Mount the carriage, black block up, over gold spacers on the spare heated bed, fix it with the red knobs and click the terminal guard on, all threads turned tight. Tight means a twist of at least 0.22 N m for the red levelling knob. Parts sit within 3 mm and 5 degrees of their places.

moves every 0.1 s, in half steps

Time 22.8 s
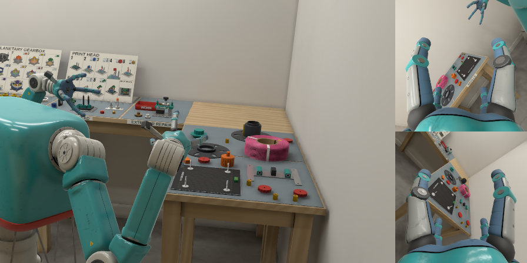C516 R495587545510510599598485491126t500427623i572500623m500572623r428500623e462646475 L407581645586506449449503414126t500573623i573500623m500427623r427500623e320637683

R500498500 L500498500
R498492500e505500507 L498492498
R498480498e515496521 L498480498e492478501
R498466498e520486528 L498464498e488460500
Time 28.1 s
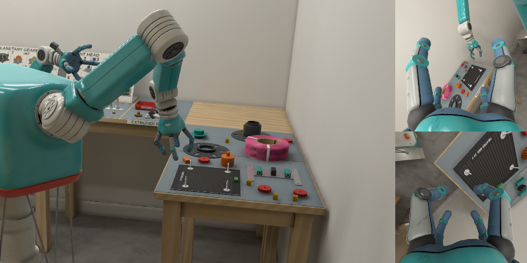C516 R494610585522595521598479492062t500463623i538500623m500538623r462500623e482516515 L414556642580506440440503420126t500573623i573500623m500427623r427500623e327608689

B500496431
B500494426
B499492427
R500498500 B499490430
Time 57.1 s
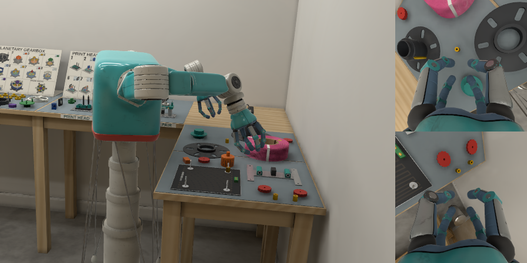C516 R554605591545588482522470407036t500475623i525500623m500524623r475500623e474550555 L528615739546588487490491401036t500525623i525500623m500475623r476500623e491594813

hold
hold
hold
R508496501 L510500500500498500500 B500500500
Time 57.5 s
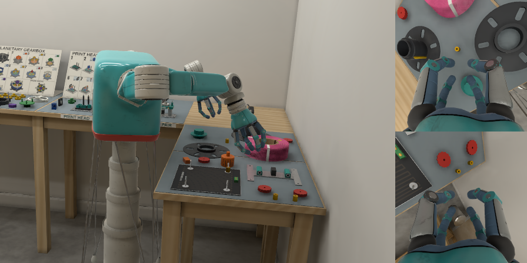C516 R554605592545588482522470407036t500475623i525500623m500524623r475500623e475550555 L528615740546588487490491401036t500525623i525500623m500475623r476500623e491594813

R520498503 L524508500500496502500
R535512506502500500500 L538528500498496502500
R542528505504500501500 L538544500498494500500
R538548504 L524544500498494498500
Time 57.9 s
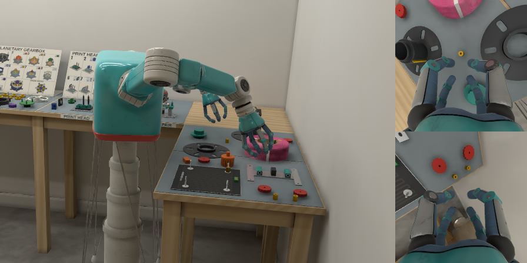C516 R561607593545588483522471407036t500475623i525500623m500524623r475500623e482538563 L535620740546588488493490401036t500525623i525500623m500475623r476500623e491596812

R536568504502500498500 L514536498
R526578502 L506520499498498500500
R514572502
R504550501501498496500
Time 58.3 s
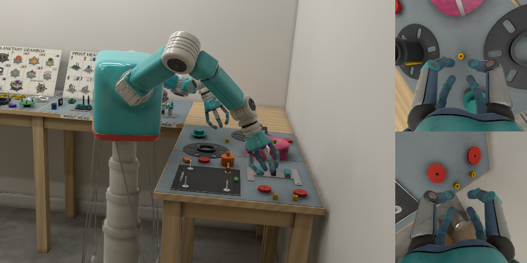C516 R567624593545588484522472407036t500475623i525500623m500524623r475500623e494531574 L538626740546588488496489401036t500525623i525500623m500475623r476500623e490599812

R500530502
R498512500
hold
L498498500
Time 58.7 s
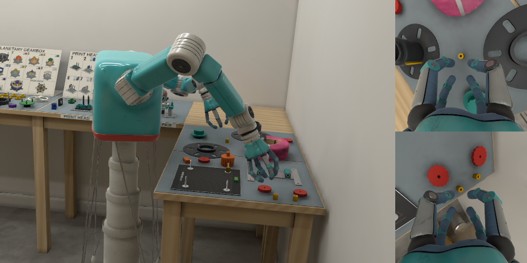C516 R568629593546587484522472407036t500475623i525500623m500524623r475500623e497532575 L537626740546588488496488401036t500525623i525500623m500475623r476500623e490599812

hold
hold
hold
R499494494
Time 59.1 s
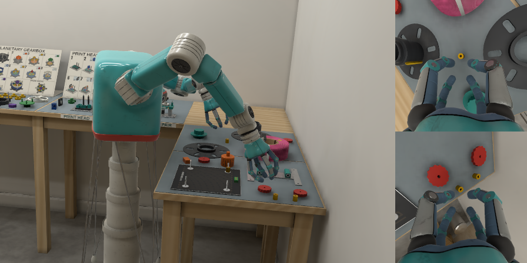C516 R568629593546587484522472407036t500475623i525500623m500524623r475500623e497532575 L537626740546588488496488401036t500525623i525500623m500475623r476500623e490599812

R500490488498502498500
R499486482496504497500
R498482477496504497500e489496494
R499478471496504497500e485492493
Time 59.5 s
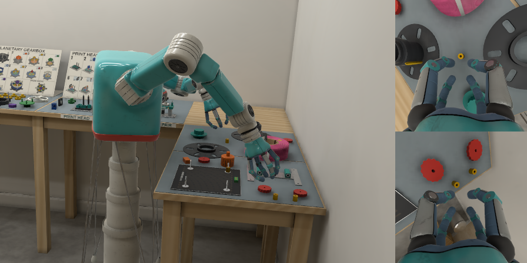C516 R568627590547586482520470407036t500475623i525500623m500524623r475500623e494532574 L538626739546588488495488401036t500525623i525500623m500475623r476500623e490599812

R497476467495506495500e481494491
R496476465495506495500e480494488
R494476463495506495500e478494488 L498496502
R493474460495508495500e476496486
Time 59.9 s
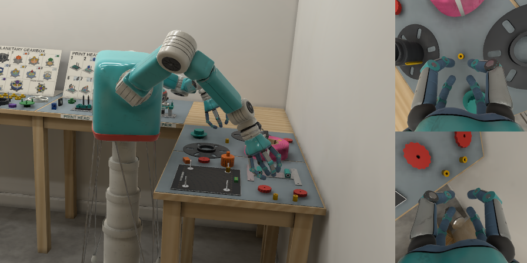C516 R567622581549584477514466407036t500475623i525500623m500524623r475500623e489530571 L537626740546588488495488401036t500525623i525500623m500475623r476500623e490599812

R491476460496508497500e474500484
R489480460496508497500e473504481
R486484461496508497500e473508481
R486488465498508498500e473510479
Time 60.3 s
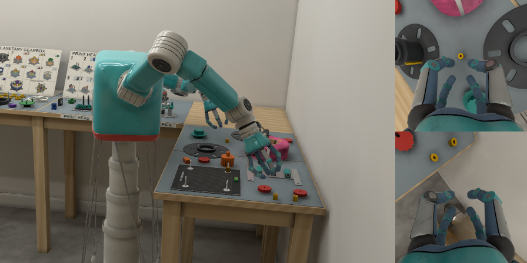C516 R565618573549582471508463407036t500475623i525500623m500524623r475500623e483531567 L537626740546588488495488401036t500525623i525500623m500475623r476500623e490599812

R485492469500508498500e475514480
R486496475502508498500e477518480
R485502483502506500500e479524478
R488506490502504500500e483526479
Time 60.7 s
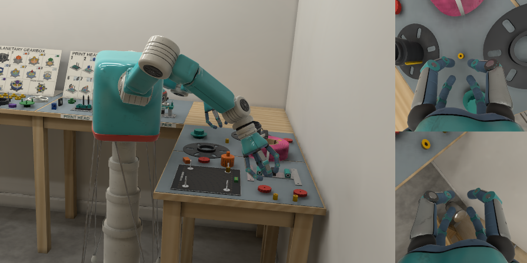C516 R562617567548582470503464407036t500475623i525500623m500524623r475500623e478535563 L537626740546588488495488401036t500525623i525500623m500475623r476500623e490599812

R492510497504504501500e489530480
R497512504506502501500e495532483
R498514510506500501500e500532486
R501514518506498501500e502532486
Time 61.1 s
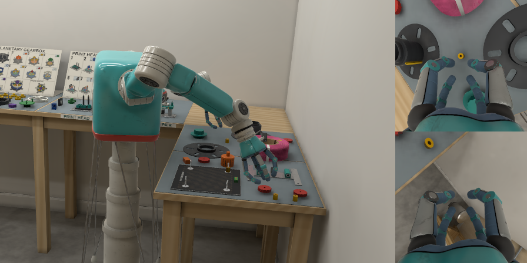C516 R561621568548584472502468405036t500475623i525500623m500524623r475500623e476541559 L537626740546588488495488401036t500525623i525500623m500475623r476500623e490599812

R502514525506498503500
R507514532506496503500
R507514532504494503500
R508510536504492503500e520522499
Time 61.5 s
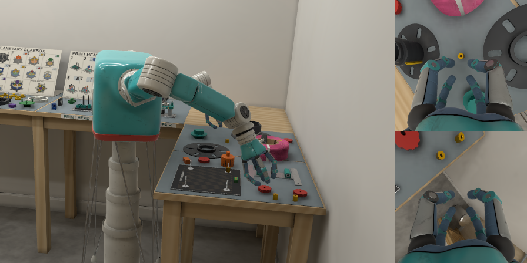C516 R562625575546586477506471404036t500475623i525500623m500524623r475500623e479548557 L537626740546588488495488401036t500525623i525500623m500475623r476500623e490599812

R510508538504492503500e520520499
R511504540502492502500e522516502
R508506536500492502500e522512504
R508502534500490500500e521508506
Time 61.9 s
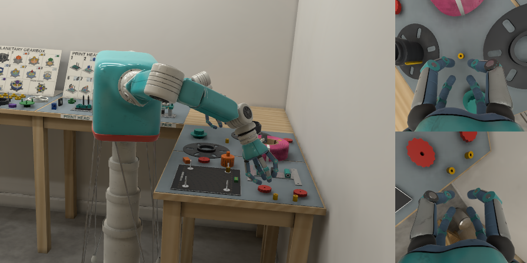C516 R565627583546587481512473405036t500475623i525500623m500524623r475500623e484551558 L537626740546588488495488401036t500525623i525500623m500475623r476500623e490599812

R507500532500490502500e521510506
R507498530500492502500e519506505
R506498525500494502500e519502507
R504496523500494500500
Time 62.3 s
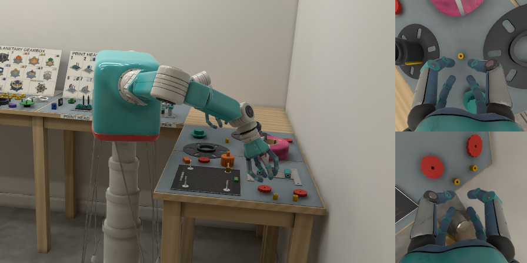C516 R567627589546587483518472406036t500475623i525500623m500524623r475500623e488552559 L537626740546588488495489401036t500525623i525500623m500475623r476500623e490599812

R503496519498494500500
R502496512
R503496509500498500500
R501496506500498500500
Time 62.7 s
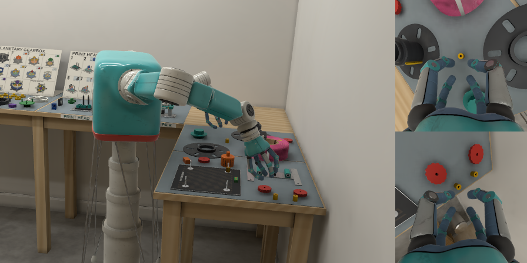C516 R567627593546587484521472406036t500475623i525500623m500524623r475500623e490553559 L537626740546588488495488401036t500525623i525500623m500475623r476500623e490599812

hold
R498498500
hold
hold
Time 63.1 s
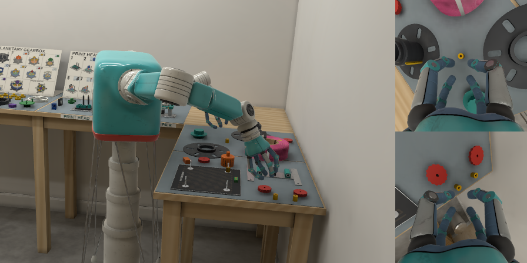C516 R568627593547587484522472407036t500475623i525500623m500524623r475500623e490553559 L537626740546588488495488401036t500525623i525500623m500475623r476500623e490599812

R502492498503504505500 L504492499501500504500
R507488497507508509500 L511486498502500511500
R515488494512512514500 L521488493507500521500
R521492493515516519500e528504513 L530498491507500530500
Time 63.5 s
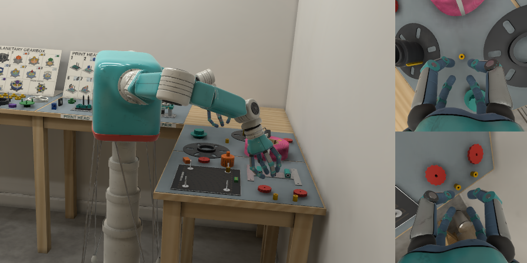C516 R568626593542590486519476405036t500475623i525500623m500524623r475500623e491553560 L539625739541590489496490401036t500525623i525500623m500475623r476500623e493596809

R525506494516520523500e538510517 L534518492508500534500
R525522494516522527500 L530536493508500536500
R519534493516524527500 L519548495508500536500
R513538494514524525500 L513552496509500532500t500496500i495500500m500504500r505500500
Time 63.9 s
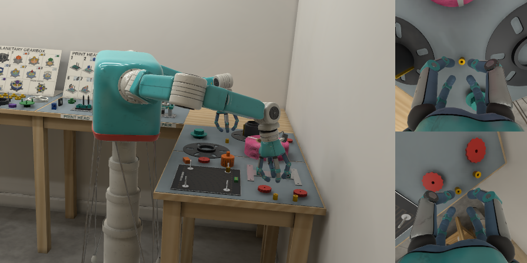C516 R574630591520598493505492400036t500475623i525500623m500524623r475500623e500557564 L546632738513599496498496400036t500525623i525500623m500475623r476500623e500594799

R507540497512524524500 L506548499506500523500i494500500m500505500r506500500
R504542499510522524500t500504500i496500500m500496500r504500500 L502540500504500515500t500496500r506500500
R502540498507516519500t500505500i495500500m500495500r505500500 L498528500t500496500i494500499m500505500r506500499
R500536498504510513500t500505500i495500500m500495500r505500500 L498516500t500496500i494500499m500505500r506500499
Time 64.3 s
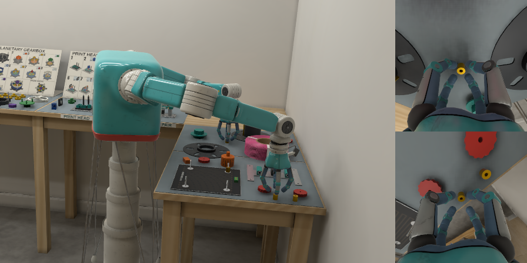C516 R575640591502600499490499401030t500478623i522500623m500522623r478500623e508564569 L547642737500600500498500400027t500520623i519500623m500480623r482500623e501596794

R498524500t500505500i495500500m500495500r505500500 L498506500500500500500t500496500i495500500m500505500r505500500
R498514500502502500500t500505500i495500500m500495500r505500500 Lt500496500i496500500m500505500r505500500
Rt500505500i495500500m500495500r505500500 Lt500496500i496500500m500505500r505500500
R498500500500500500500t500505500i495500500m500495500r505500500 Lt500496500i495500500m500505500r505500500
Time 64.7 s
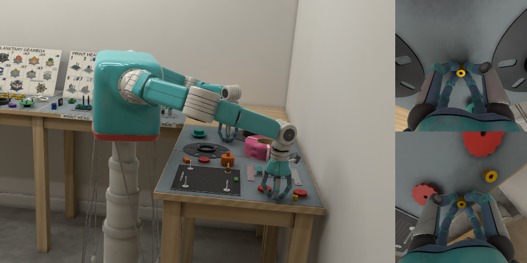C516 R575644591500600501487501401019t500484623i517500623m500517623r483500623e510567569 L547643737500600500498500400016t500515623i514500623m500486623r487500623e501597794

Rt500505500i494500500m500494500r506500500 Lt500496500i499500500m500505500r501500500
Rt500505500i494500500m500494500r506500500 Lt500496500i500500499m500501499r500500499
Rt500502500i494500500m500498500r506500500 Lt500497498i492500496m500507496r508500496
Rt500504498i494500497m500494497r505500497 Lt500491495i483500491m500516491r517500491
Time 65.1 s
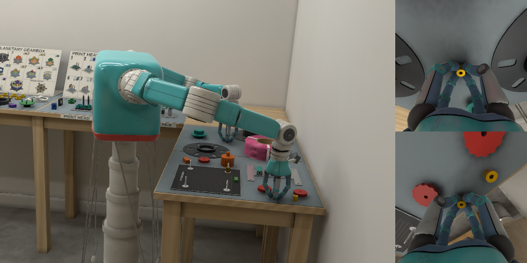C516 R575644591500600500487500401012t500488624i513500625m500513625r488500625e510567570 L546643737500600500498500400012t500512623i513500623m500487623r488500623e501597794

Rt500510494i485500491m500484491r514500491 L498490500t500486491i476500485m500524485r525500485
R500496500t500516490i477500484m500476484r522500484 L498480500t500485490i475500484m500524484r525500483
R500490500t500517489i475500483m500475483r524500484 L498466500m500523485r524500484
R498480500t500516490 L498456500
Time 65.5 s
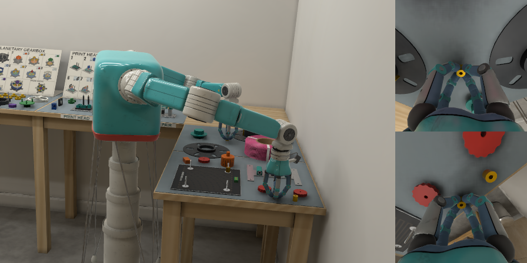C516 R575643591499600500487500401009t500490623i511500623m500512623r489500623e510566570 L546639737500600500498500400009t500511622i512500623m500489623r490500623e502595794

R498466500i476500484r523500485 L500454500e511462506
R498456500 L498460500e513456506
R498454500 L498474500e507472505
R498460500
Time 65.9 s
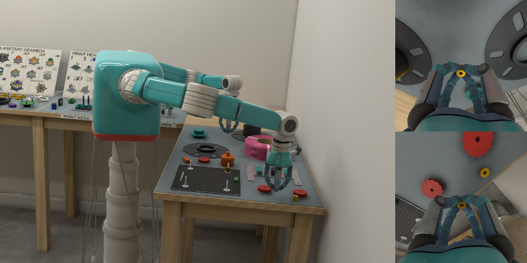C516 R575637591500600500487500401009t500490623i511500623m500512623r489500623e508563569 L546632737500600500498500400009t500511622i512500623m500489623r489500623e504588796

R498474500
hold
hold
hold
R494488501499500496500
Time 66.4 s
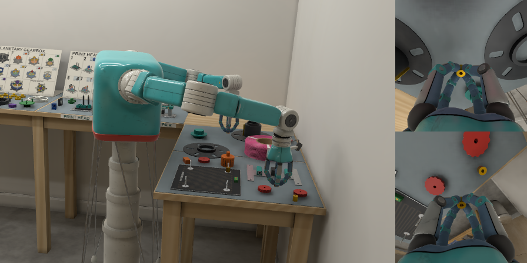C516 R575633591500600500487500401009t500490623i511500623m500512623r489500623e508562569 L546632737500600500498500400009t500511622i512500623m500489623r489500623e504588796

R483478503496500489500
R462464510493500481500
R440458516492500476500
R417464523493500479500
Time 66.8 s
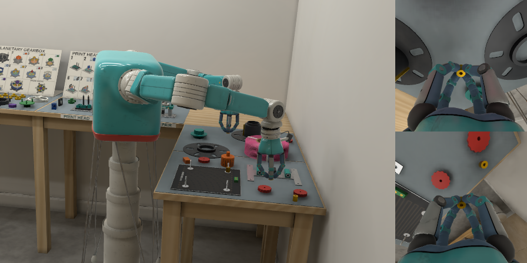C516 R570628592510599496487498401009t500490623i511500623m500512623r489500623e499556563 L547632737500600500498500400009t500511622i512500623m500489623r489500623e504588796

R404476528496500485500
R398492529500500498500
R400504530504500511500
R414518526507500519500
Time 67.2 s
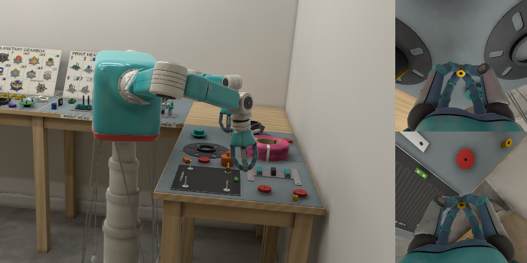C516 R549624598517598494487496401009t500490623i511500623m500512623r489500623e485548559 L546632737500600500498500400009t500511622i512500623m500489623r489500623e504588796

R432526519508500524500
R453526512507500521500
R474518508506500515500
R489510502503500509500
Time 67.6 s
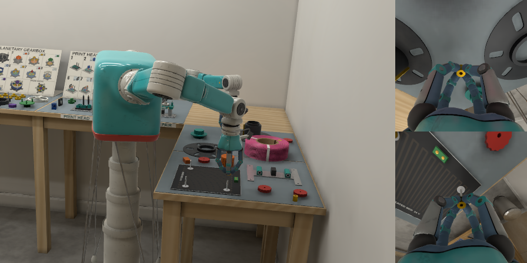C516 R536629603502600499487500401009t500490623i511500623m500512623r489500623e485549558 L546632737500600500498500400009t500511622i512500623m500489623r489500623e504588796

hold
hold
hold
hold
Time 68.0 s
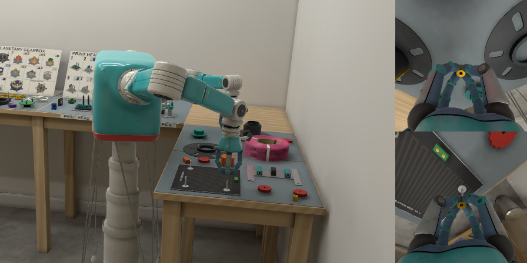C516 R536630603500600500487500401009t500490623i511500623m500512623r489500623e485549558 L546632737500600500498500400009t500511622i512500623m500489623r489500623e504588796

hold
R500498502
hold
R500496500
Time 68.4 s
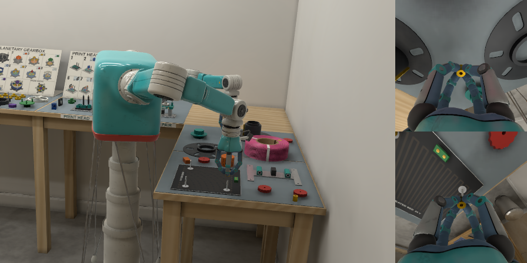C516 R536630603500600500487500401009t500490623i511500623m500512623r489500623e485549558 L546632737500600500498500400009t500511622i512500623m500489623r489500623e504588796

hold
hold
R498502498
R500508498i476500483m500476484r522500486
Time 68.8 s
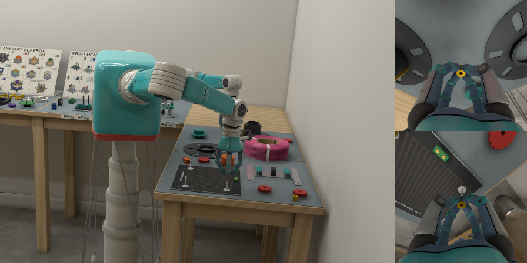C516 R536630603500600500487500401009t500490623i511500623m500512623r489500623e485549558 L546632737500600500498500400009t500511622i512500623m500489623r489500623e504588796

R500512498
R501514496
R500514498
R498512498
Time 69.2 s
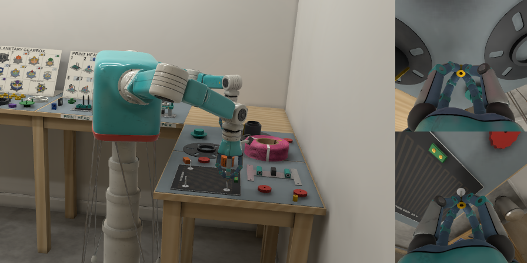C516 R536634602500600500487500401009t500490623i511500623m500512623r489500623e486551559 L546632737500600500498500400009t500511622i512500623m500489623r489500623e504588796

R498508500
R498504500
R498502500
hold
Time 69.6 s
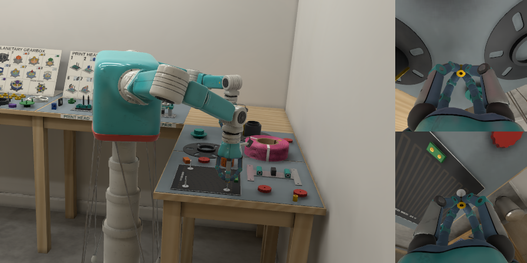C516 R536636602500600500487500401009t500490623i511500623m500512623r489500623e487551559 L546632737500600500498500400009t500511622i512500623m500489623r489500623e504588796

hold
hold
R500502500 Li476499485m500523484
R500510500
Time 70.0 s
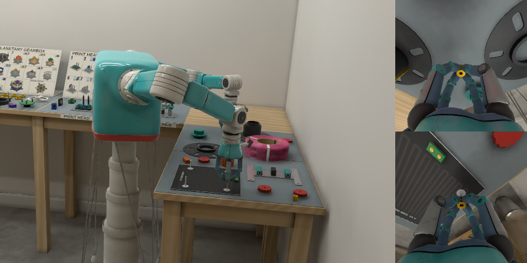C516 R536636602500600500487500401009t500490623i511500623m500512623r489500623e487552559 L546632737500600500498500400009t500511622i512500623m500489623r489500623e504588796

R498520500
R498526500
R500522500
R500514500t500512493i481500488m500481489r517500490
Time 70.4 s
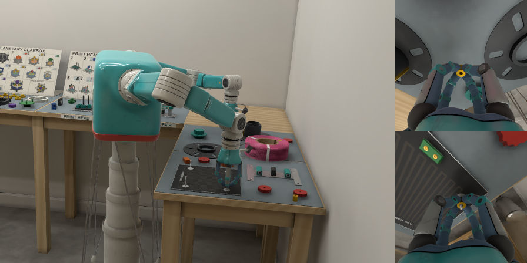C516 R536641602500600500487500401009t500490623i511500623m500512623r489500623e489554559 L546632737500600500498500400009t500511622i512500623m500489623r489500623e504588796

R498508500t500504498i493500497m500493497r506500497
R498504500t500499500i501500500m500501500r499500500
Rt500498500i502500500m500502500r498500500
Rt500497500i503500500m500503500r497500500
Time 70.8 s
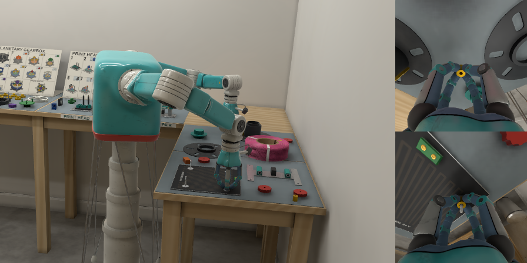C516 R536643602500600500487500401013t500487623i513500624m500514624r487500623e489555559 L546632737500600500498500400009t500511622i512500623m500489623r489500623e504588796

R500498500t500496499i504500499m500504499r496500499
Rt500493500i507500500m500506500r494500500
Ri505500500m500505500
hold
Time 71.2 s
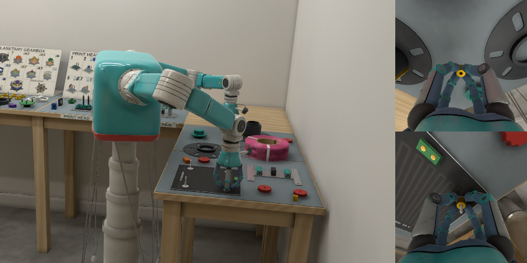C516 R536643602500600500487500401024t500481623i519500623m500519623r482500623e489555559 L546632737500600500498500400009t500511622i512500623m500489623r489500623e504588796

R498496500r498500500
R498488500i501500500
R498478500
R500460498500498498500
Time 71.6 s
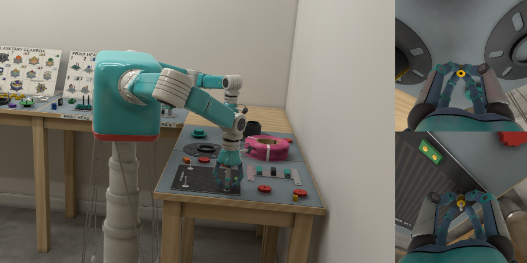C516 R536641602500600500487500401027t500480623i520500623m500520623r480500623e489554559 L546632737500600500498500400009t500511622i512500623m500489623r489500623e504588796

R504444499499496496500
R519436495496494489500
R538438492495492483500t500496500i504500500m500504500r496500500
R563448488493488479500r495500500
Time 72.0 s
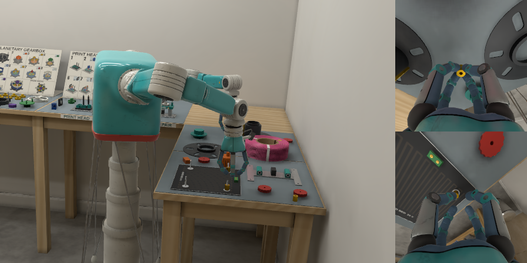C516 R541628601508600498491498400029t500479623i521500623m500521623r479500623e485549558 L546632737500600500498500400009t500511622i512500623m500489623r489500623e504588796

R582462483490486474500t500496500i504500500m500504500r496500500
R590476483489484472500e525504508
R594486481489484472500
R596496482486484473500
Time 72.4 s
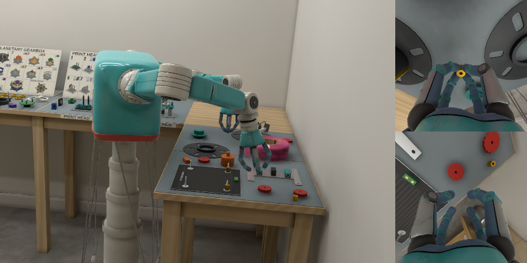C516 R561623597528596492502491400036t500475623i525500623m500525623r475500623e490550560 L546632737500600500498500400009t500511622i512500623m500489623r489500623e504587796

R592508481486486475500
R584516484488488478500
R571522486489488480500
R548522490490490484500
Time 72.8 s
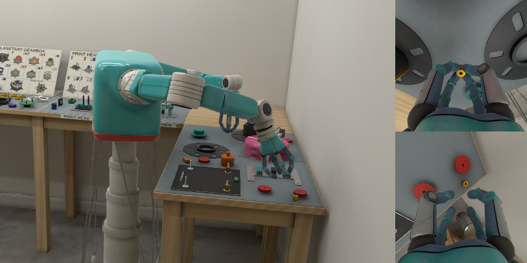C516 R581626593544589487510481402036t500475623i525500623m500525623r475500623e498557563 L546632737500600500498500400009t500511622i512500623m500489623r489500623e504588796

R528518492494494489500
R511508498
R502502500
hold
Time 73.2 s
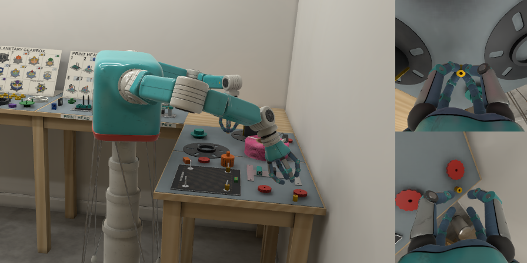C516 R585629592549586486511477403036t500475623i525500623m500525623r475500623e500559564 L546632737500600500498500400009t500511622i512500623m500489623r489500623e504588796

Lt500486492i476499485m500523485r525499483
hold
hold
R496496499
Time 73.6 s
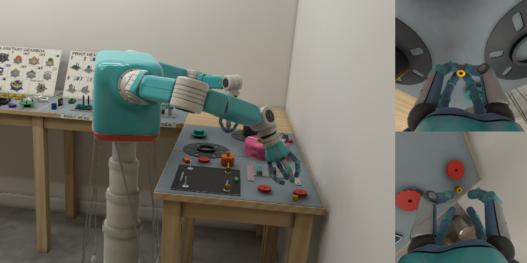C516 R585629592549586486511477403036t500475623i525500623m500525623r475500623e500559564 L546632737500600500498500400009t500512622i512500623m500489623r490500623e504588796

hold
hold
R498496498
hold
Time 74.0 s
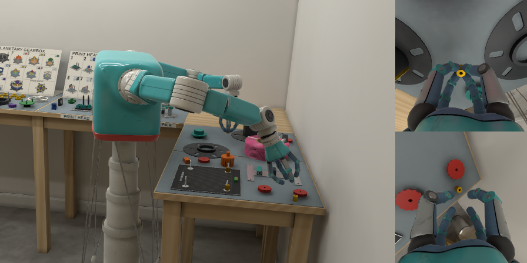C516 R584629592549586486511477403036t500475623i525500623m500525623r475500623e500559564 L546632737500600500498500400009t500512622i512500623m500489623r490500623e504588796

hold
R500492500501500504500
R504488499503500509500
R513488496506502515500
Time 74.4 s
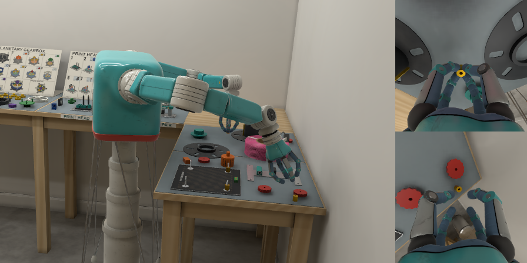C516 R585628592546588486512479403036t500475623i525500623m500525623r475500623e501559564 L546632737500600500498500400009t500512622i512500623m500489623r490500623e504588796

R519492495508504524500
R523504494509504528500
R525516494511502530500
R519528495511502532500
